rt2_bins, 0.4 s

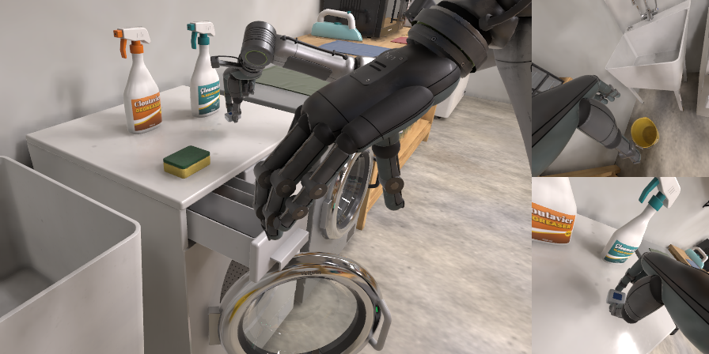R 709 -724 911, 3 -10 -99, 12 -99 11, 15, tips 18 29 148, 21 71 150, 8 53 75, -12 51 66, -26 50 60. L 709 -13 1073, 0 0 -100, -100 0 0, 114, tips 18 13 147, 25 -124 148, 5 -124 149, -15 -125 145, -33 -123 122. Camera 859 302 1291, -21 -85 -49, -98 21 4

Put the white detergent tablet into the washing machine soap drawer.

0 140 201 130 120 144 158 254 128 128 128 128 128 128 128 128 128 128 128 128 128 128 128 128 128 128 128 128 128 0 128 128 128 128 128 128 128 128 128 128 128 128 128 128 128
